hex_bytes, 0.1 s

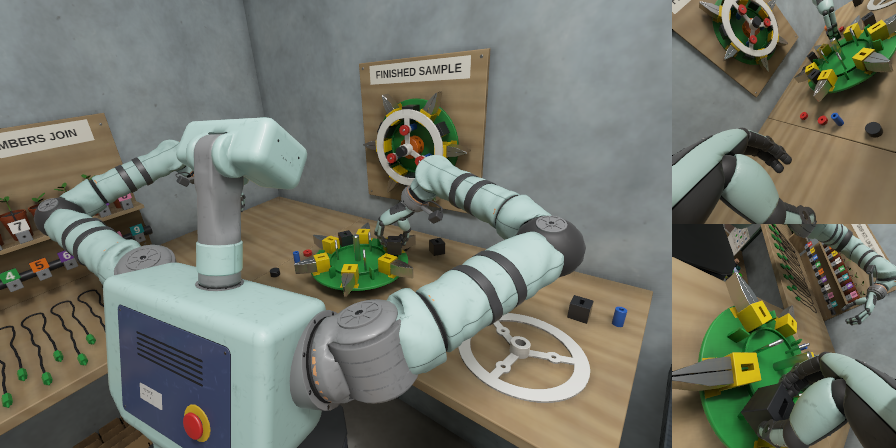R 100 412 778, 6 97 23, -98 0 21, 28, tips 13 18 104, 20 59 105, 6 59 105. L -345 344 937, 0 100 -1, -90 0 -43, 49, tips 13 -9 104, 20 -70 105, 5 -70 105. Base. Camera 1363, -4 41 91, 99 11 0

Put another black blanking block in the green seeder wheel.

80B800822800800800D55800800800800800800800800800800800800800800800663800800800800800800800800800800800800
